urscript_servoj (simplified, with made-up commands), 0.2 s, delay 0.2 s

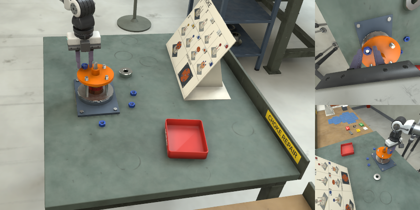R joints -50 97 85 121 82 91 28, 646 -81 127, 0 -1 -100, 99 -16 1, 31. Torso joints 663. Base. Camera 327 -1217 896, 38 68 -62, 90 -42 10
servoj([-0.8699, 1.6857, 1.4764, 2.1098, 1.4261, 1.5857, 0.4876])
rq_move(182)
set_torso([0.663])
set_base([0.000, 0.000, 0.0000])

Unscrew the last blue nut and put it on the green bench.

servoj([-0.8619, 1.6298, 1.4480, 2.1045, 1.4522, 1.6408, 1.4387])
